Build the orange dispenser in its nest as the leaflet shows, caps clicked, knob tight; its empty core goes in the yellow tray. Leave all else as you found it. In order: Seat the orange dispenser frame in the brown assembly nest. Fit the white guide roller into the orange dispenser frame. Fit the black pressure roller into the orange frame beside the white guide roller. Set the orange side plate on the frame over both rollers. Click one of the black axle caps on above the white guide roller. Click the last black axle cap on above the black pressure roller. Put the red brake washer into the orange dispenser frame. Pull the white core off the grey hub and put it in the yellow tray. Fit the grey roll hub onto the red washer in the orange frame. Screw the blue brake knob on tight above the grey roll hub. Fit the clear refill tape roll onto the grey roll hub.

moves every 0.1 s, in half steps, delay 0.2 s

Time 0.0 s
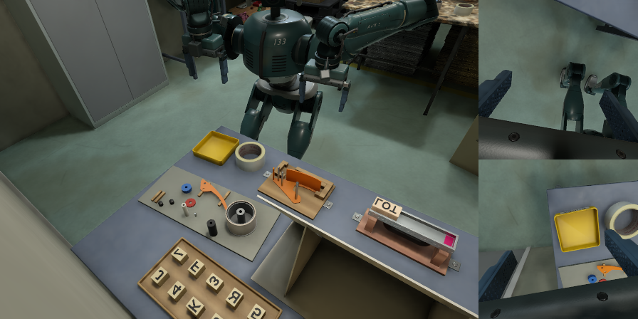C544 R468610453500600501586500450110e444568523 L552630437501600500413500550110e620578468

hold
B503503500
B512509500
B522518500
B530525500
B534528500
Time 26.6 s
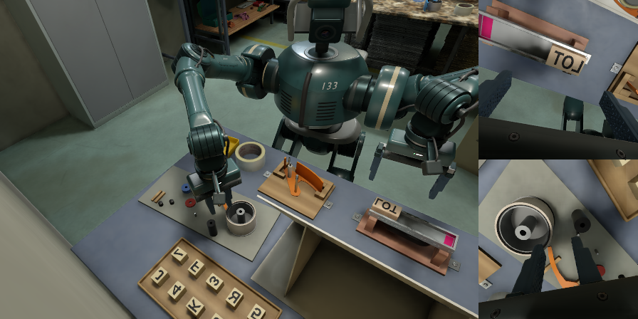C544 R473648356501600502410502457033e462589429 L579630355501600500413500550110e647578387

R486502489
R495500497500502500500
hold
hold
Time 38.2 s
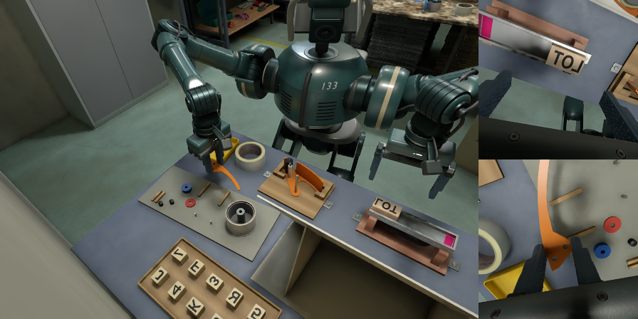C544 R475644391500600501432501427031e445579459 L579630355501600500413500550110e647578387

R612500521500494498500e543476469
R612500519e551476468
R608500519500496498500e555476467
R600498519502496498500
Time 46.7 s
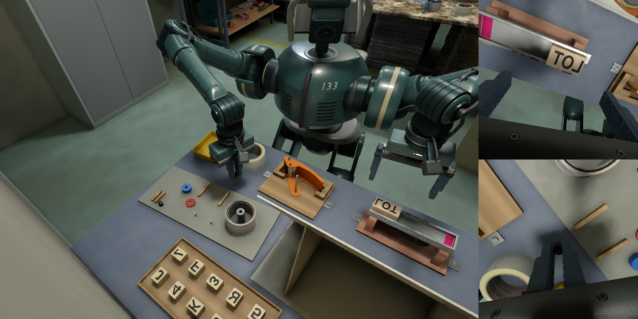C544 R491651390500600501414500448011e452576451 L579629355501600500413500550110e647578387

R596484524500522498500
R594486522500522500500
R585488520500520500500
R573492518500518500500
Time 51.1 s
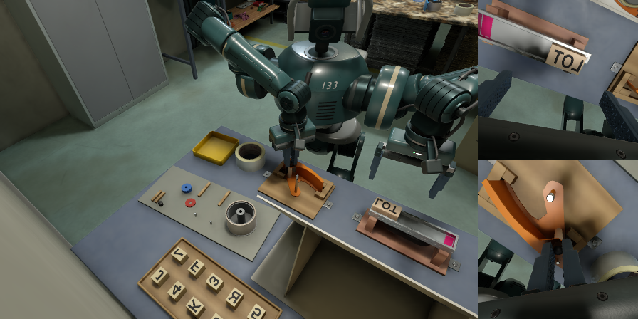C544 R525650396501600500404501473011e473566443 L579629355500600500413500550110e647578387

hold
R500524500
R500510500
R500502500
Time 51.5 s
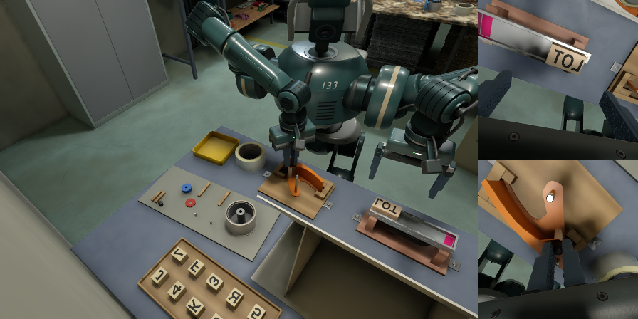C544 R525650396501600500404501473011e473566442 L579630355500600500413500550110e647578387

R500494500
R500492500
hold
hold
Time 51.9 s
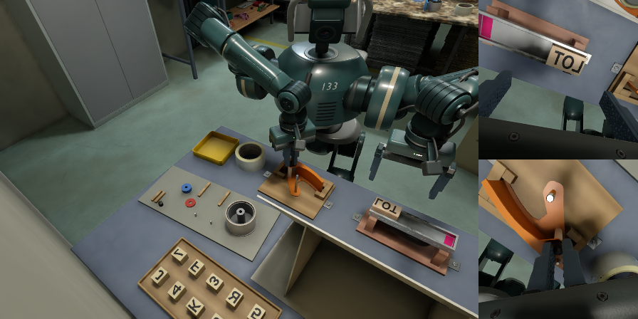C544 R525650396501600501404501473011e473567443 L579630355501600500413500550110e647578387

hold
R500502500
R500506500500500500510
R500506500502500500509
hold
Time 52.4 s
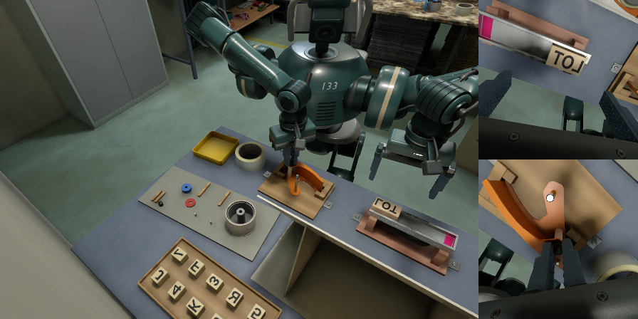C544 R525650396501600501404501473011e473567443 L579629355501600500413500550110e647578387

hold
R500500502
hold
R500500500
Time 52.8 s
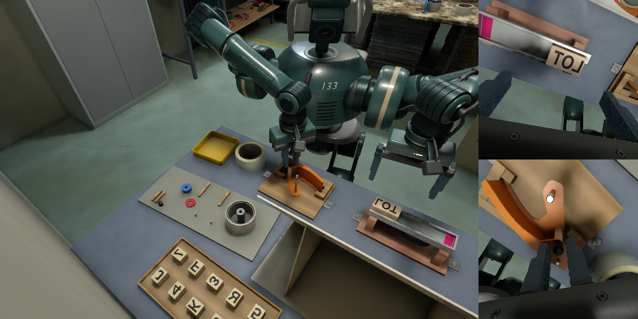C544 R525650396501600502404501473020e472567442 L579630355501600500413500550110e647578387

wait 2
R498478500
R492460500500498500500
R460468492498492500500
R426488484498484500504
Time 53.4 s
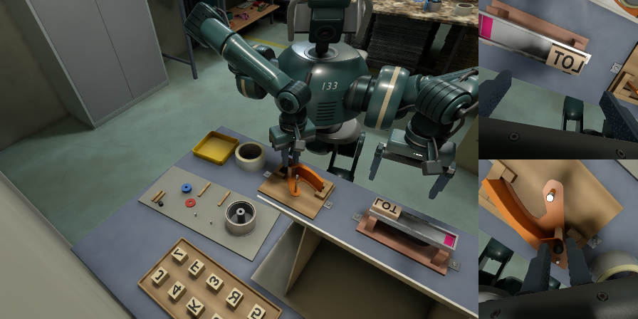C544 R524647396501600502404501473020e471566444 L579630355501600500413500550110e647578387

R406504480500480500500e443522521
R402512481500480502500
R400516481500480502500
R400518479500480500500
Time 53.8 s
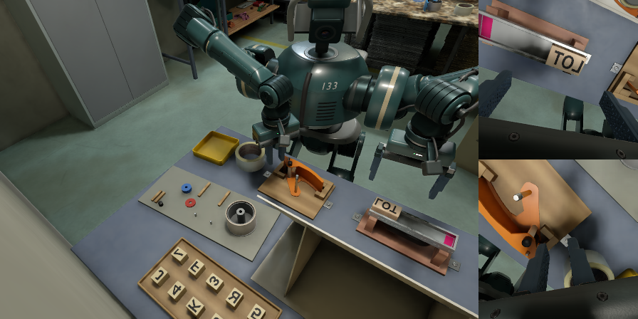C544 R509645393501600501408501462024e460570449 L579630355501600500413500550110e647578387

R400516479500480500500
R400516481500480502500
R400516481500480502500e464530515
R400516479500480500500e468528514
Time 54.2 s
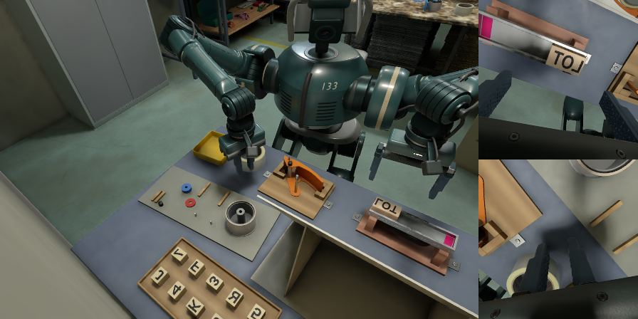C544 R487649389501600502414502448024e449578452 L579630355500600500413500550110e647578387

R402516479500480500500
R402516481500480500500
R402516481498478502500
R400516479498478502500
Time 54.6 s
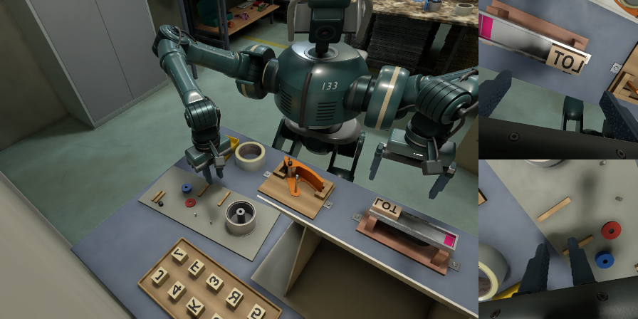C544 R469652385501600502422502438024e444583454 L579629355500600500413500550110e647578387

R402516481500480500500
R402516481500480500500
R413514483500482500500
R426512486500484502500
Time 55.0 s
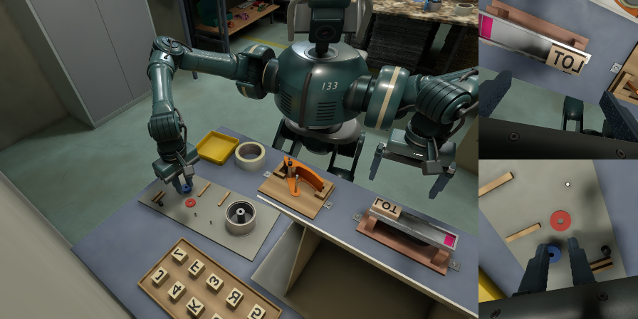C544 R445656381501600502434502425024e438592454 L579630355500600500413500550110e647578387

R449508490498488502500
R468506492
R485502497500498500500
R496500499
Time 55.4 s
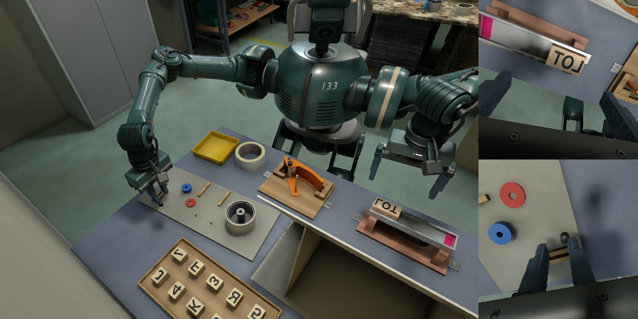C544 R431658378500600501442501419024e438597452 L579630355501600500413500550110e647578387

hold
hold
R507514495e505498493
R512526489
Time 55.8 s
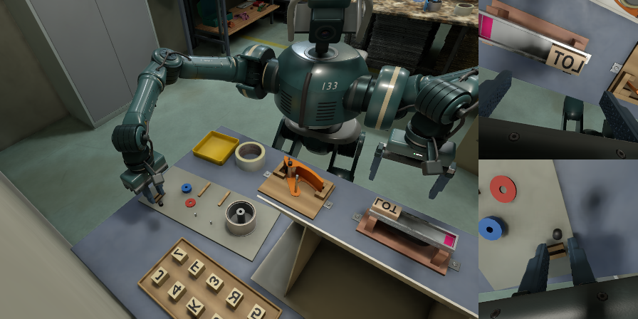C544 R430658378501600502442502418024e438597452 L579630355501600500413500550110e647578387

R510528490
R504524497
R500514500
hold
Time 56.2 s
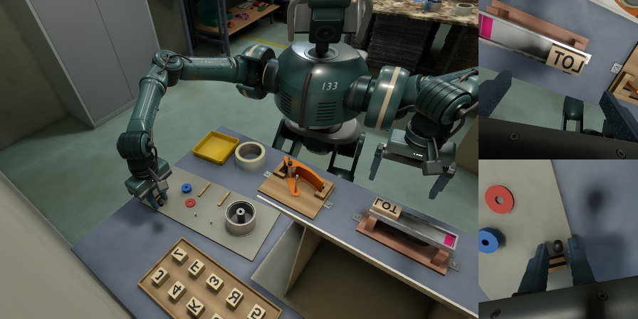C544 R431663376500600502442502418024e438598450 L579630355501600500413500550110e647578387

hold
R500500500500500500476
hold
hold
hold
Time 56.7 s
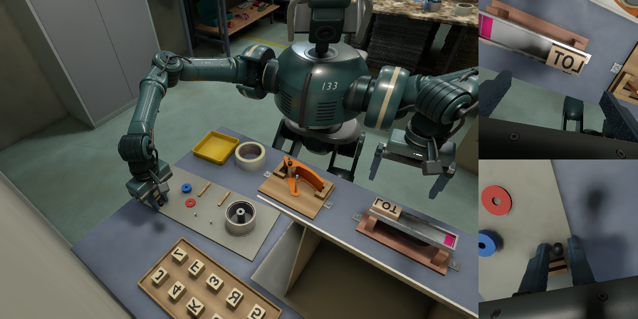C544 R431664376500600502442502418020e438598450 L579630355501600500413500550110e647578387

hold
hold
R500478500
R504456501
R530448508498506500500
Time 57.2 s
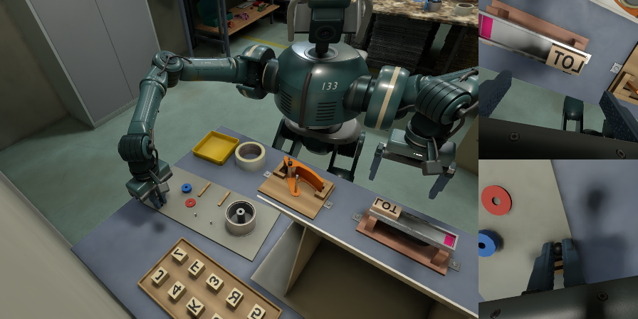C544 R431664376500600502442502418011e438598450 L579630355501600500413500550110e647578387

R561458519500514500500
R583470526500520500500
R593484528500522500500e508464521
R598492530500522500500e513464514
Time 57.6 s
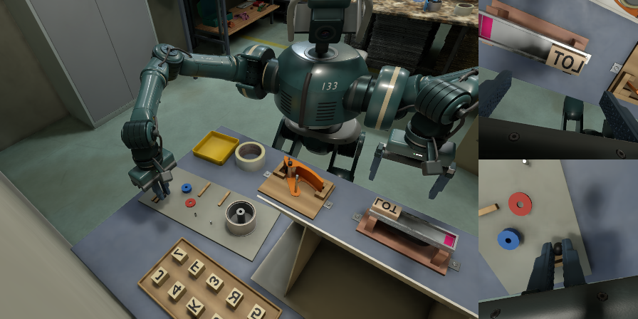C544 R440654379500600501437501422011e439591454 L579630355501600500413500550110e647578387

R600492529502522500500
R600492529502524500500
R600492529500524498500
R600492529500524498500
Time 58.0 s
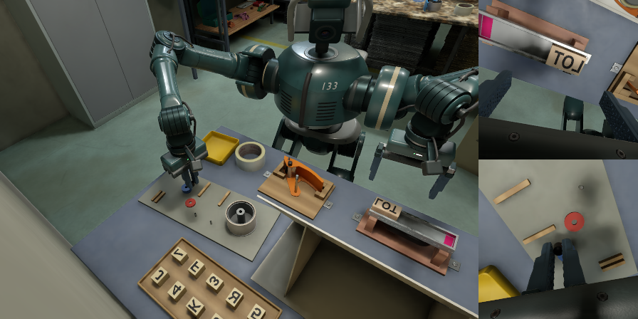C544 R461652385499600501425501434011e442584456 L579630355501600500413500550110e647578387

R598492530500522498500
R600492531502522500500e537462491
R600492529500524500500
R598492530500524500500
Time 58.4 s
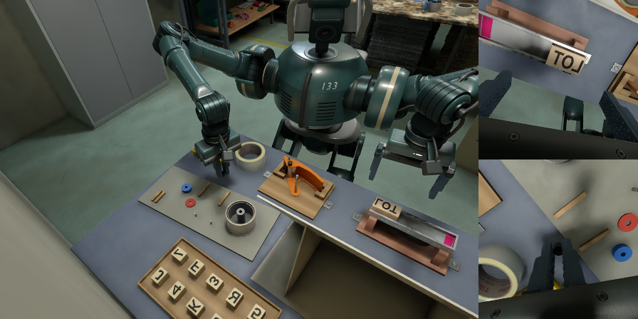C544 R479650391500600501416501446011e446579456 L579630355501600500413500550110e647578387

R598492530500524498500
R598492530502524498500
R598490530502522498500
R587492526500520500500e557466487
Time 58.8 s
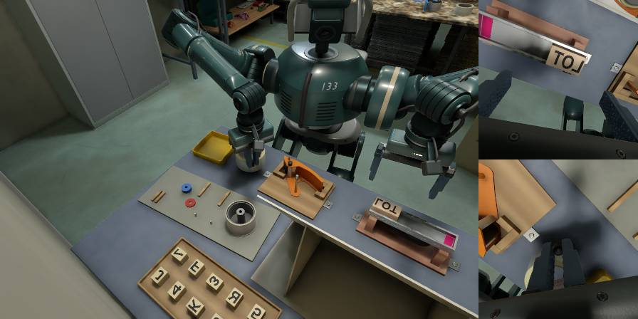C544 R503648398500600501407500464011e458570451 L579630355501600500413500550110e647578387

R574494522500518500500e553470492
R552496516500512498500
R533498510500508498500
R515498505
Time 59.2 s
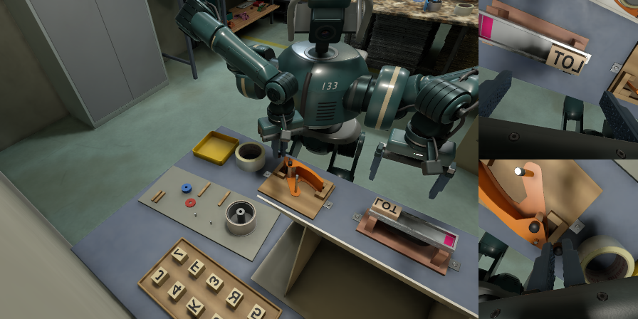C544 R521647403500600501403500477011e469564449 L579630355501600500413500550110e647578387

hold
R500500500
hold
R500502498
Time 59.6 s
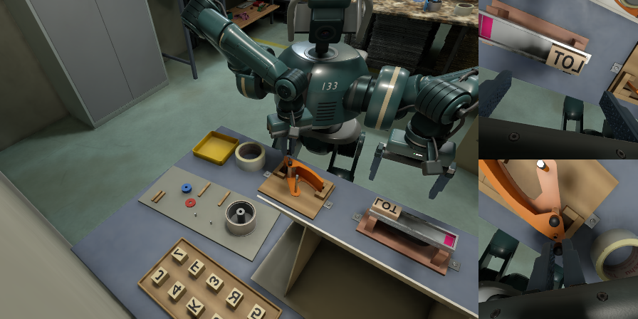C544 R523646404500600501402501480011e470564449 L579630355501600500413500550110e647578387

R504506491
R507510484
R506514489
R501516496
R500510500
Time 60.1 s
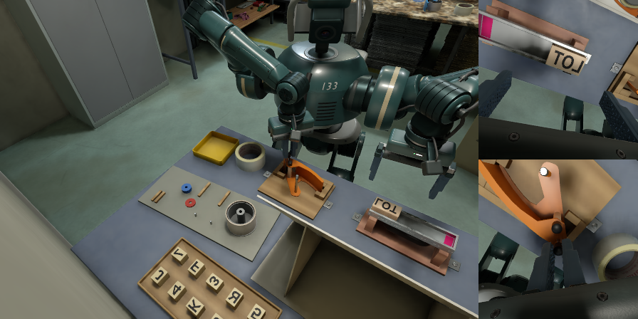C544 R525648402500600502402501480011e472565446 L579630355501600500413500550110e647578387

R500504500
hold
hold
R500508500
R500516500
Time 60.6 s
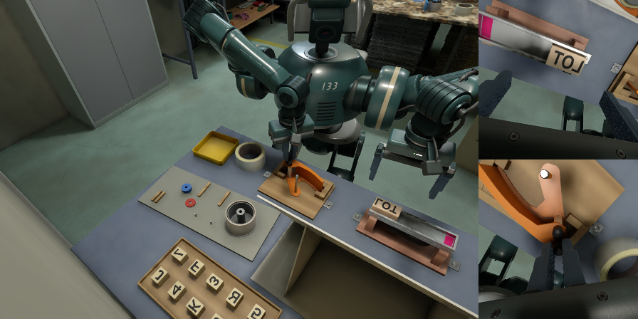C544 R524650402500600501402501480011e472565446 L579630355501600500413500550110e647578387

R500520500
R500526500
hold
R500526500
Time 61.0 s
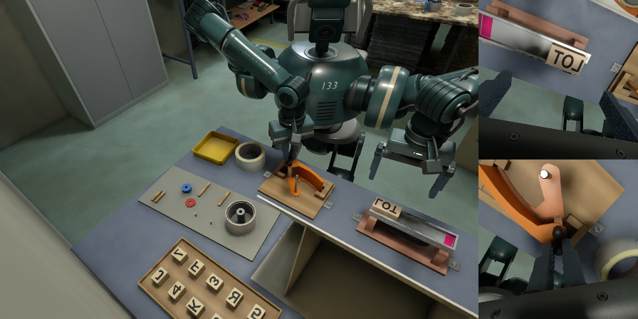C544 R525650402500600501402500480011e472565445 L579629355500600500413500550110e647578387

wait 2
R500516500
R500506500
R500500500
R500494500
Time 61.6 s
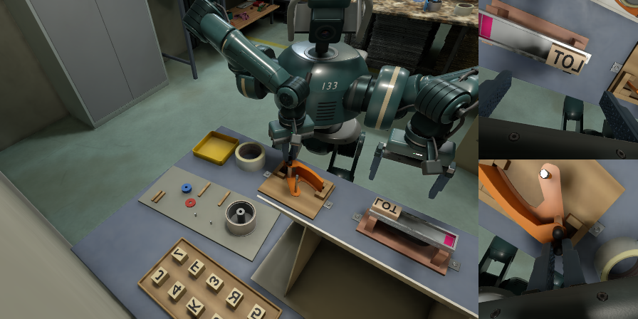C544 R525650402500600501402501480011e472565445 L579630355501600500413500550110e647578387

hold
hold
hold
R500500500
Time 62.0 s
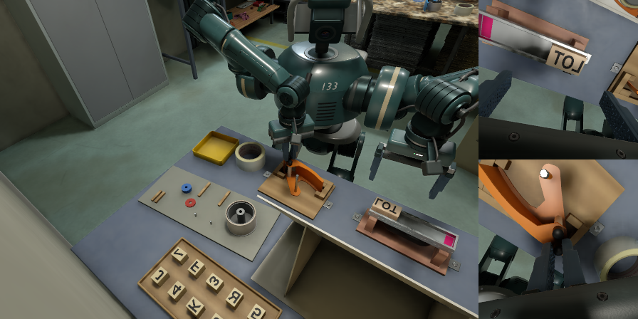C544 R525650402500600501402501480011e472565446 L579629355501600500413500550110e647578387

R500504500500500500510
R500504500500500500509
hold
hold
hold
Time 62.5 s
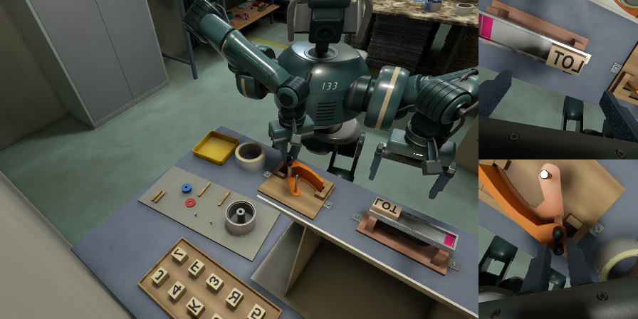C544 R525650402500600501402501480020e472565445 L579630355501600500413500550110e647578387

hold
R498478498
R489460496500502500500
R458468486500512500500
R424490474500522500522e468504523
R406508466500528500500
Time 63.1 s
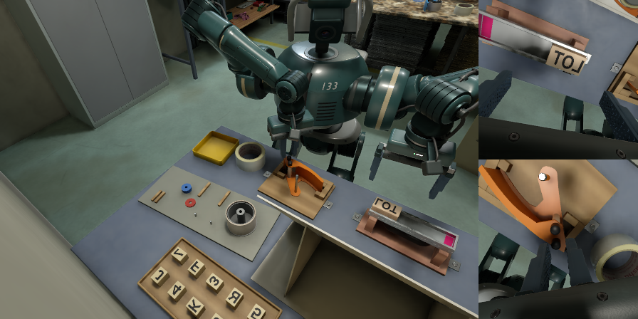C544 R521645400500600501401501483020e469565448 L579630355500600500413500550110e647578387

R401518464500528502500
R402522466500528502500
R402522466500528500500
R404520466500528500500
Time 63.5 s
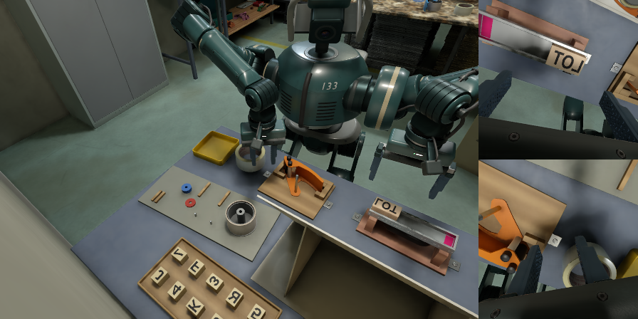C544 R500648393500600502400500504042e460568452 L579630355500600500413500550110e647578387

R401520464500528502500
R403520464500528502500e459540498
R401520464500530502500e450556496
R402522466500530500500e452560495
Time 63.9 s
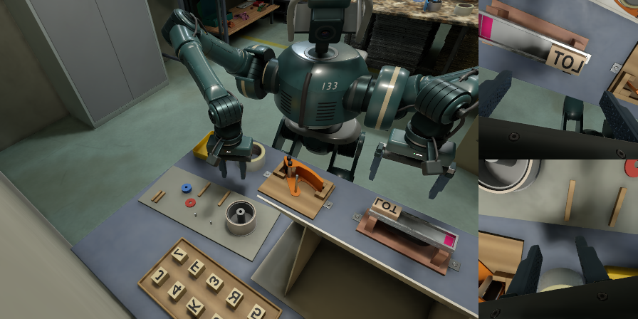C544 R479652386501600502403500524042e452575452 L579630355500600500413500550110e647578387

R404520466498528500500e462554493
R413518470498524502500
R430518475500520502500
R454518483500514502500
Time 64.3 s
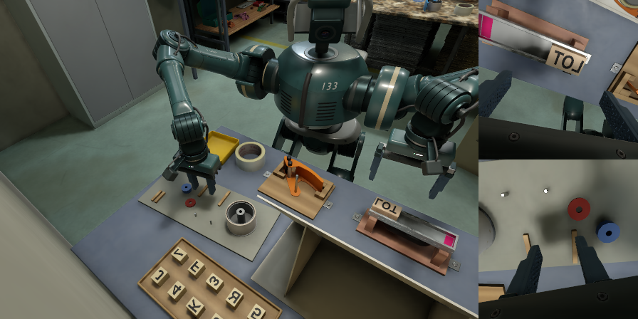C544 R461656380501600502409500542042e445584451 L579629355500600500413500550110e647578387

R476520491500508500500e491522494
R491512496
hold
hold
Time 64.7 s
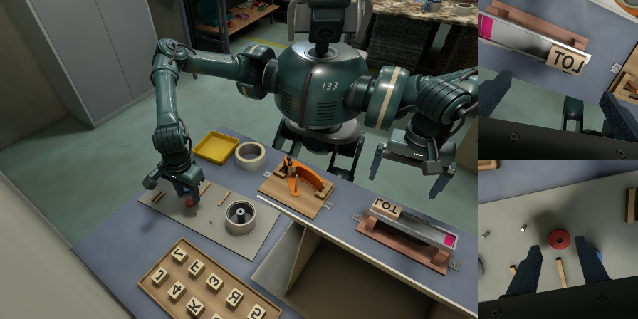C544 R452660377501600502413500550042e443590449 L579630355501600500413500550110e647578387

hold
R500512502
R500524502498500500500
R500528502
R500520500
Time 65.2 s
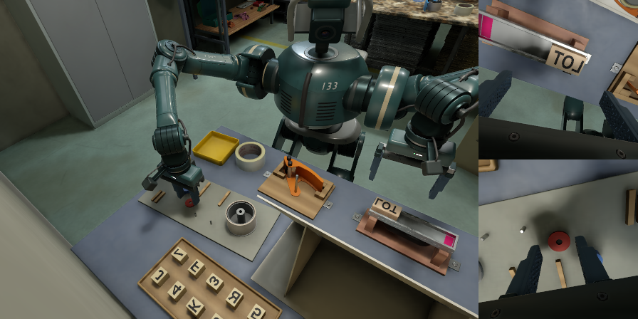C544 R452661377501600502413500550042e443590449 L579630355501600500413500550110e647578387

R500510500
hold
hold
R500500500500500500483
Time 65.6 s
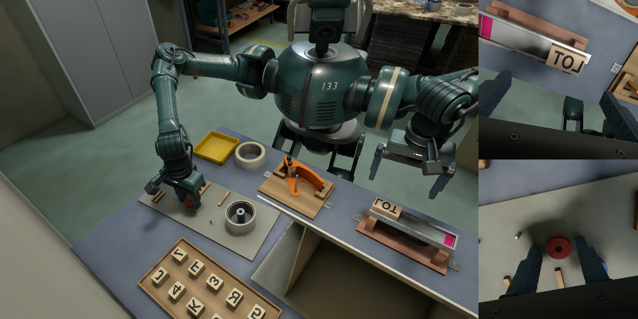C544 R452665377501600501413500550042e442592449 L579630355501600500413500550110e647578387

hold
hold
hold
hold
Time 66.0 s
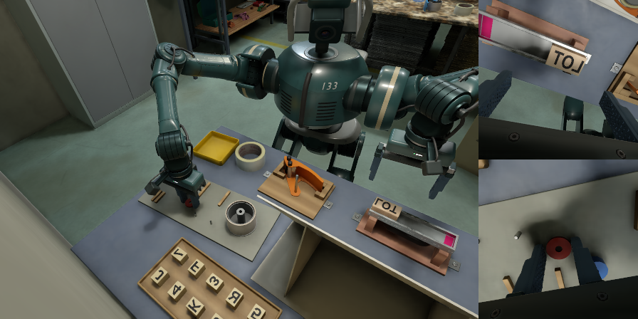C544 R452665377501600501413500550029e442592449 L579630355501600500413500550110e647578387

R500500500500500500494
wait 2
R500478500
R506458501
R538452505
R571462508
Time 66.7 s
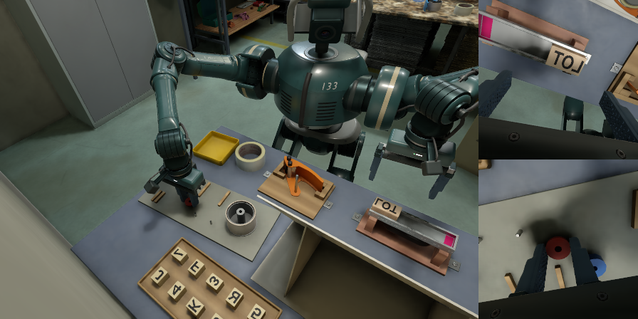C544 R452662377501600501413500550029e442591449 L579630355501600500413500550110e647578387

R590470513
R596478514
R598480513e534468485
R598480513
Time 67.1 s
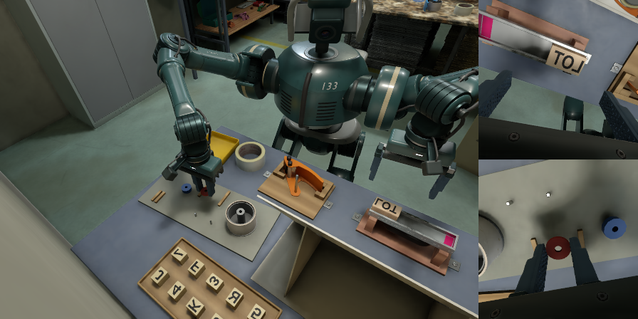C544 R468654379500600501413500550029e445586449 L579630355501600500413500550110e647578387

R598482513
R600482513
R598480511
R598480513
